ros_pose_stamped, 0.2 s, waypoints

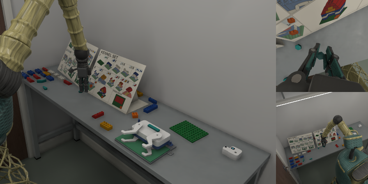R 663 -34 76, 1 0 -100, -78 -63 0, 23. Base. Camera -383 -1176 781, 74 52 -43, 59 -81 3
pose: {position: {x: 0.6630, y: -0.0340, z: 0.0760}, orientation: {x: -0.902, y: 0.432, z: -0.003, w: 0.001}}
gripper: {position: 0.0227}
base: {forward: 0.0000, left: 0.0000, turn_left: 0.000}

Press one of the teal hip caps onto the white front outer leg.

pose: {position: {x: 0.6515, y: -0.0851, z: 0.0828}, orientation: {x: -0.894, y: 0.447, z: -0.001, w: -0.003}}
gripper: {position: 0.0144}
base: {forward: 0.0001, left: 0.0000, turn_left: 0.000}
